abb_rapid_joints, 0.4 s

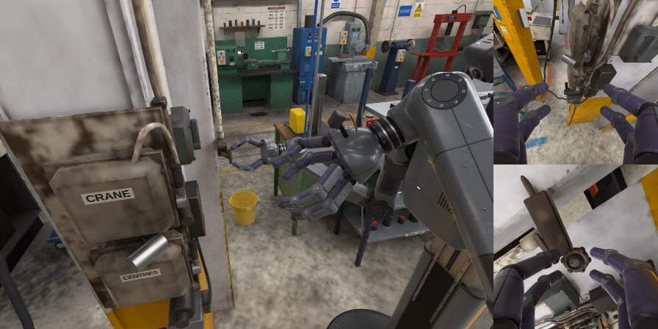R joints -8 2 40 121 -113 44 -21, 628 -459 1348, 100 1 0, 0 51 -86, 50, tips 22 -34 176, 22 34 176, -22 34 176, -22 -34 176. L joints 74 39 -33 122 -126 101 -40, 591 63 1559, 80 -20 -57, -16 -98 12, 94, tips 22 56 176, 22 -57 176, -22 -56 176, -22 56 176. Torso joints 881. Camera 739 449 1863, -14 -84 -52, -98 19 -4
T_ROB_R: MoveAbsJ [-7.6,1.9,39.8,120.6,-112.9,43.7,-20.9], vmax, fine, tool0;
T_ROB_R: g_MoveTo 49.7;
T_ROB_R: Set_thumb [22.1,-34.5,175.7];
T_ROB_R: Set_index [22.1,34.4,176.0];
T_ROB_R: Set_middle [-22.1,34.4,176.0];
T_ROB_R: Set_ring [-22.1,-34.4,176.0];
T_ROB_L: MoveAbsJ [74.2,39.3,-33.4,121.9,-125.5,101.4,-39.9], vmax, fine, tool0;
T_ROB_L: g_MoveTo 94.1;
T_ROB_L: Set_thumb [22.2,56.4,175.5];
T_ROB_L: Set_index [22.1,-56.9,176.0];
T_ROB_L: Set_middle [-22.1,-55.8,176.1];
T_ROB_L: Set_ring [-22.1,55.8,176.2];
Set_torso [881.1];

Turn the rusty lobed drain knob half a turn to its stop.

T_ROB_R: MoveAbsJ [-7.0,2.2,39.4,120.1,-113.5,43.5,-20.7], vmax, fine, tool0;
T_ROB_R: g_MoveTo 43.5;
T_ROB_R: Set_thumb [22.1,-30.5,175.7];
T_ROB_R: Set_index [22.1,29.4,176.0];
T_ROB_R: Set_middle [-22.1,29.4,176.0];
T_ROB_R: Set_ring [-22.1,-29.4,176.0];
T_ROB_L: g_MoveTo 93.8;
T_ROB_L: Set_thumb [22.0,56.5,175.3];
T_ROB_L: Set_index [22.1,-56.4,176.0];
T_ROB_L: Set_middle [-22.1,-56.0,176.1];
T_ROB_L: Set_ring [-22.1,55.8,175.8];
